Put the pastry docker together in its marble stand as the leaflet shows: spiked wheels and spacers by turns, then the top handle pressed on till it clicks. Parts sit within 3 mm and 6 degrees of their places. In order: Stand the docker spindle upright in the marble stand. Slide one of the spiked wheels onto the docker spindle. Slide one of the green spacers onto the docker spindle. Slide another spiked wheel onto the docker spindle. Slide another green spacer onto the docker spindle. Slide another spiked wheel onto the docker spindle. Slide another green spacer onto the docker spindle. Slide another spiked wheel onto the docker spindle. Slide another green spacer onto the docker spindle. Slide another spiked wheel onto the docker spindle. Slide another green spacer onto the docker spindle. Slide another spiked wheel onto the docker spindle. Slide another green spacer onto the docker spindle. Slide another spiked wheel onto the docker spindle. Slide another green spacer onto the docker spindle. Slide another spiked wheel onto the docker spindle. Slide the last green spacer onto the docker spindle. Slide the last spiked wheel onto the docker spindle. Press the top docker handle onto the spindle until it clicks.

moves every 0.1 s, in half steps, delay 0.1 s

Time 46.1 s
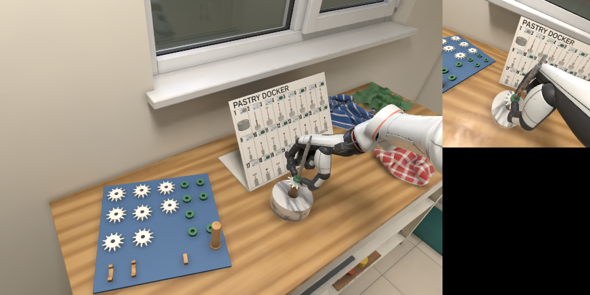C540 R561650396478596485454503589009t524544654i525586657m509564589r486561579l469559573e567545289

Rt500498500i500502500
Rt500497500i500502500
Rt500495500i499507500m500499503r500500502l500499502
Ri499507500m500499508r500497504l500498505
Rm500497510r500498508l500498504
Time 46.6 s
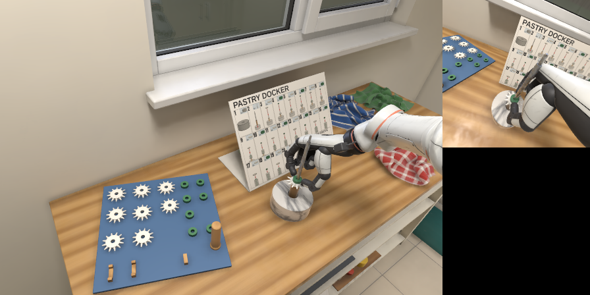C540 R561650396478596485454503589016t524539654i525591657m509563590r486559581l469559574e567545289

Rm500498510l501498508
Ri500501500m500500508r500500504
Rm500501506r500500503l501499506
Rr500500503
Rr500500503
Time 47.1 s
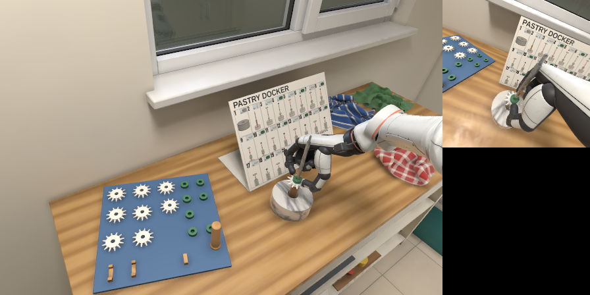C540 R561650396478596485454503589020t524537654i524595657m509562604r486557589l470556583e567545289

Rr500500503
Rr500500503
hold
R501496497t499498501i499503500
R511486503t498492505i498508504
R525476511
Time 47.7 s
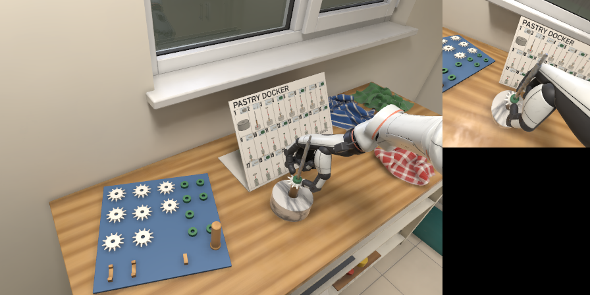C540 R562650396478596485454503589021t524536655i524597657m509562605r486557594l470556584e567545289

R537472517
R540474520
R517466513
R486456503502500499500
R455444492
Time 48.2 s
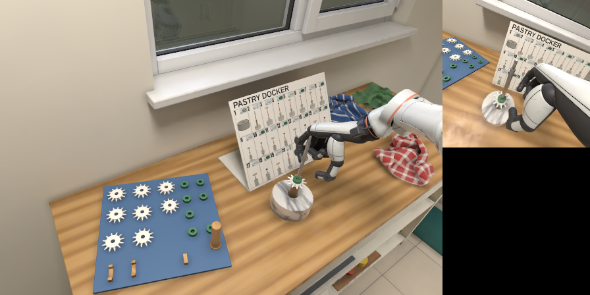C540 R568642401477596485454503589032t522529659i522603661m509562605r486557594l470556584e570547291

R435436484501498497500
R423438484501498497500
R413446487502498499500
R406464491504496499500
R402482497503494497500
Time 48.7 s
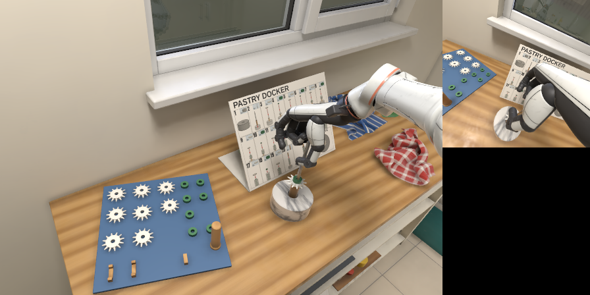C540 R549627398479597487453502588032t522529659i522603661m509562605r486557594l470556584e562540282

R400504504502492499500
R404522509502492499500
R407534512502492499500
R405536513504492499500
R405538513504492499500
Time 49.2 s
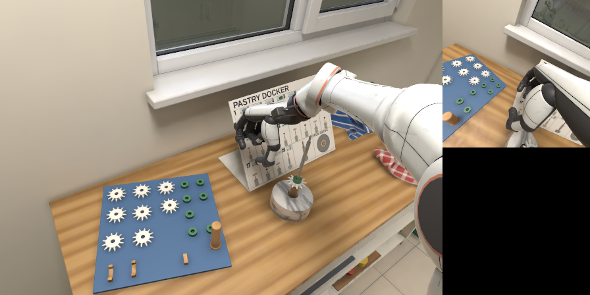C540 R519632400483598487446502584032t522529659i522603661m509562605r486557594l470556584e553541284

R405538513504492499500
R409538511504492501500
R410536513506492500500
R410536513506494498500
R407538512504494499500
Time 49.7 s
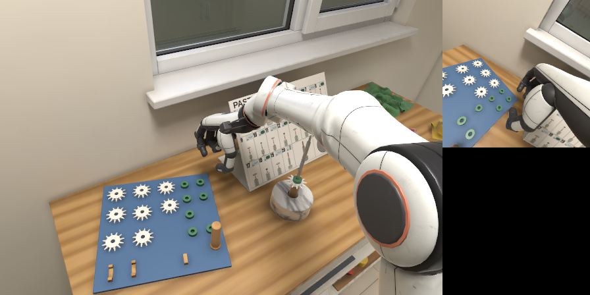C540 R496642403486598488440501580032t522529659i522603661m509562605r486557594l470556584e546545290

R408538514504492501500
R407538512504492501500
R409538505506490498500
R412538489506488498500
R427534463504484501500
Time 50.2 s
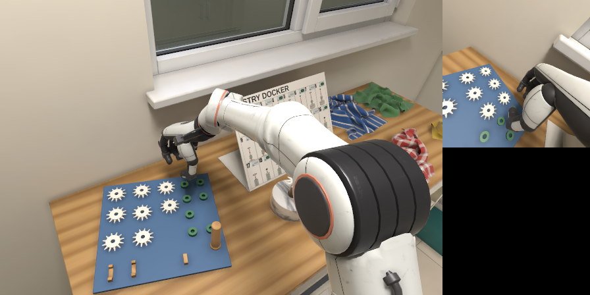C540 R470653405490599490433501574032t522529659i522603661m509562605r486557594l470556584e535553299

R442530435504480501500
R466524417506478498500
R477522406504478499500
R475528420502482499500
R469536439500486500500
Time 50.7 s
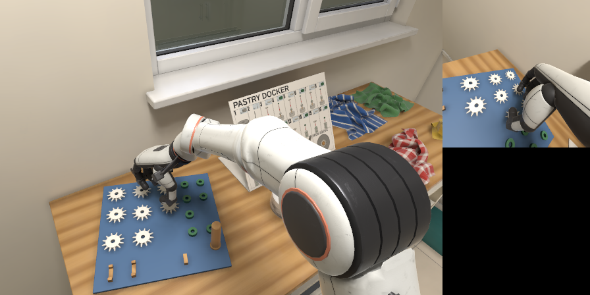C540 R457661385494599492420500560032t522529659i522603661m509562605r486557594l470556584e530550293

R470534466498492501500
R476526485
R488512496
hold
hold
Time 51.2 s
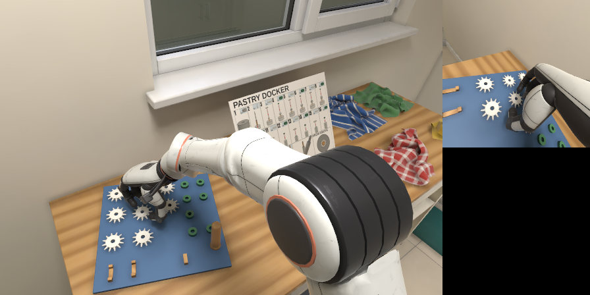C540 R451668379494599492417500556032t522529659i522603661m509562605r486557594l470556584e526550292

hold
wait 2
R504498499
R504498501
hold
hold
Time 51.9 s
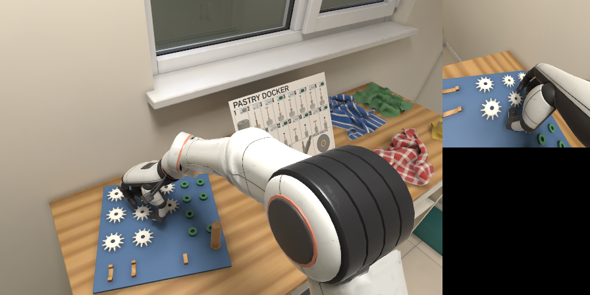C540 R451668379494599491417500556032t522529659i522603661m509562605r486557594l470556584e527550292

hold
R497510509
R491520522
R490526527
R493524523
R497524511
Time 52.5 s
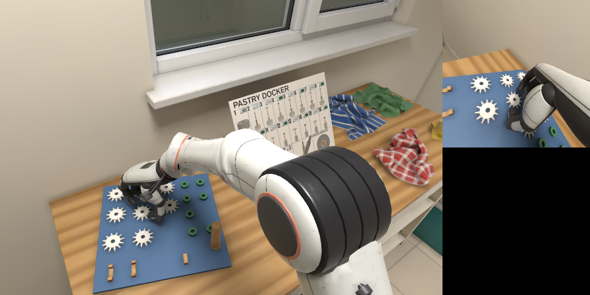C540 R449672383494599491417500556032t522529659i522603661m509562605r486557594l470556584e525554296

R499520503t501503496i501498496
R502514499t500503498i500498500r500500499
R501510497t501502496i501499497r499500500
Rt500501500i500499500
Rt500503500i500497499m500500497r500500498l500500498
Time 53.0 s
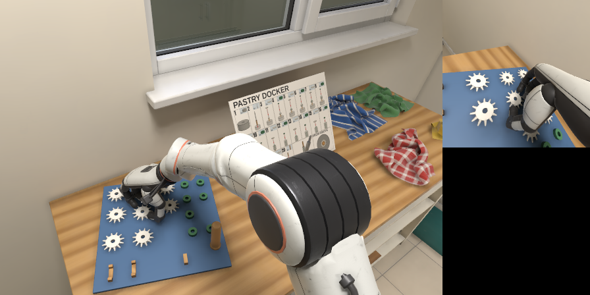C540 R448677385494599491417500556028t523532656i523601659m509562605r486557593l470556584e523557299

Rt500504500i500496499m500499495r500500496l501500496
Rt500504499r500500496l501501496
R502502499t501505497i501495497m500500495r500500496l501501496
Rt501505497m500500495r500500496l501501497
Rt501507498i501494498r500501496l501501497
